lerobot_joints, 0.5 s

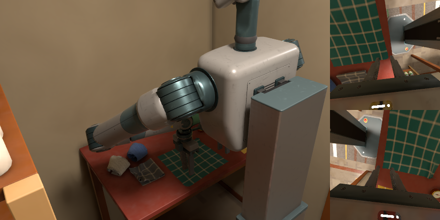R joints 61 40 -112 137 -130 80 13, 287 -164 82, -9 0 -100, 100 3 -9, 39. L joints 54 24 -103 132 -128 91 18, 280 63 82, -8 0 -100, -100 4 8, 39. Torso joints 874. Base. Camera -520 660 980, 73 -46 -50, -56 -82 -7
{"right_j1.pos": 61.3, "right_j2.pos": 39.6, "right_j3.pos": -111.7, "right_j4.pos": 137.2, "right_j5.pos": -130.2, "right_j6.pos": 80.4, "right_j7.pos": 12.9, "right_grip.pos": 30, "left_j1.pos": 54.1, "left_j2.pos": 24.4, "left_j3.pos": -102.9, "left_j4.pos": 131.9, "left_j5.pos": -128.2, "left_j6.pos": 91.1, "left_j7.pos": 18.3, "left_grip.pos": 31, "t1.pos": 874.3, "forward.pos": 0.0, "left.pos": 0.0, "turn_left.pos": 0.0}

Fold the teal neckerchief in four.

{"right_j1.pos": 54.4, "right_j2.pos": 37.5, "right_j3.pos": -115.6, "right_j4.pos": 132.4, "right_j5.pos": -145.1, "right_j6.pos": 79.5, "right_j7.pos": 15.6, "right_grip.pos": 30, "left_j1.pos": 48.3, "left_j2.pos": 23.4, "left_j3.pos": -109.1, "left_j4.pos": 128.1, "left_j5.pos": -143.4, "left_j6.pos": 89.8, "left_j7.pos": 19.7, "left_grip.pos": 31, "t1.pos": 875.1, "forward.pos": 0.0, "left.pos": 0.0, "turn_left.pos": 0.0}
